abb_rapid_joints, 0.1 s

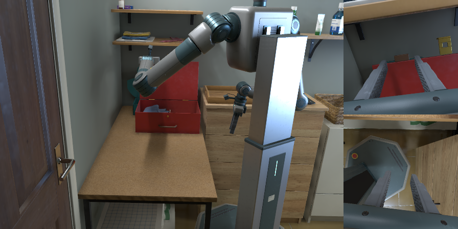R joints -11 18 -67 129 -9 -101 15, 171 -13 869, 14 8 -99, 76 -64 6, 44. L joints 29 41 -33 101 48 -18 2, 769 213 1206, 84 -53 -10, -53 -85 0, 61. Torso joints 944. Base. Camera -1041 1154 1548, 80 -49 -34, -52 -86 2
T_ROB_R: MoveAbsJ [-10.6,17.5,-67.0,129.0,-9.2,-100.9,15.4], vmax, fine, tool0;
T_ROB_R: g_MoveTo 44.2;
T_ROB_L: MoveAbsJ [29.2,41.4,-33.2,101.2,48.4,-18.3,1.9], vmax, fine, tool0;
T_ROB_L: g_MoveTo 61.0;
Set_torso [944.2];
Set_base [0.0,0.0,0.0];

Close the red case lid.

T_ROB_L: MoveAbsJ [29.4,41.0,-33.2,100.9,48.3,-18.4,1.9], vmax, fine, tool0;
Set_base [0.1,0.0,0.0];
